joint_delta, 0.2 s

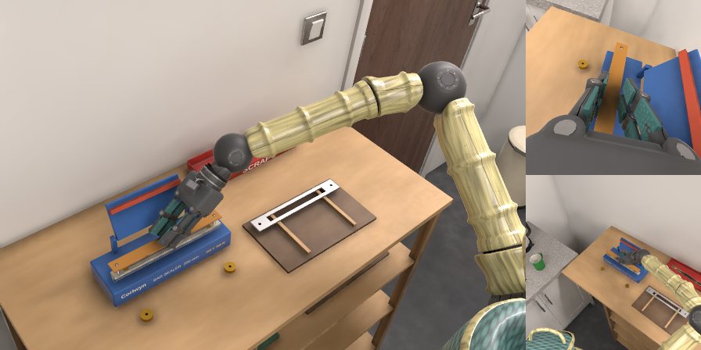R joints 130 29 54 100 -29 -29 141, 795 70 116, 23 71 -66, 96 -29 1, 27. Torso joints 462. Base. Camera 249 663 1054, 35 -64 -68, -83 -55 9

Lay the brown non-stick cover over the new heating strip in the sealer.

R498500498503500505498489 B500500500
